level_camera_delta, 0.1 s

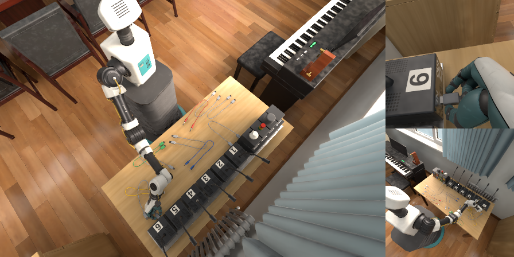R -198 1147 -104, 39 72 -58, -90 15 -41, 7, tips 6 34 122, 15 68 126, 7 45 63, -10 42 56, -22 42 51. Base. Camera 1199, 0 94 35, 100 0 0

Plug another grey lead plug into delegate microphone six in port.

R498499502499498501508t508492503i500501500m500498507r500498506l500499504 B500500500
